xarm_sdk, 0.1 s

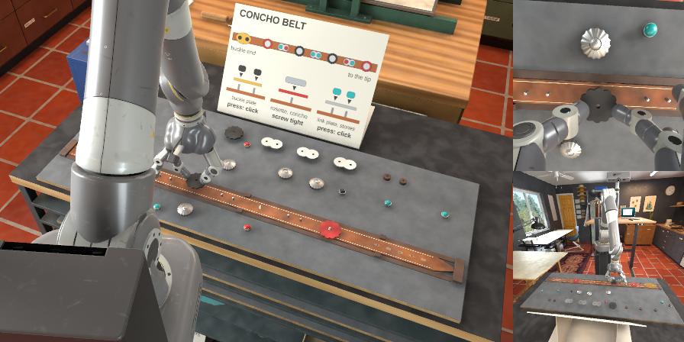R 484 -29 59, 0 0 -100, 30 95 0, 27, tips 0 -24 176, 30 95 177, 0 27 178, -30 95 176. Base. Camera -344 -231 958, 69 5 -73, 7 -100 1
arm.set_servo_cartesian([484.2, -28.8, 59.4, -179.9, 0.0, 162.5])
arm.set_gripper_position(152)
arm.move_thumb(0.0, -23.6, 176.0)
arm.move_index(30.3, 95.1, 176.5)
arm.move_middle(0.0, 26.9, 177.8)
arm.move_ring(-30.3, 95.1, 176.4)
base.move(0.0, 0.0, 0.0)

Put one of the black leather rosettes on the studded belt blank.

arm.set_servo_cartesian([478.8, -26.7, 55.4, -179.9, 0.0, 162.5])
arm.set_gripper_position(69)
arm.move_thumb(0.0, -18.1, 174.3)
arm.move_index(30.3, 94.7, 176.7)
arm.move_middle(0.0, 18.7, 175.5)
arm.move_ring(-30.3, 94.9, 176.6)
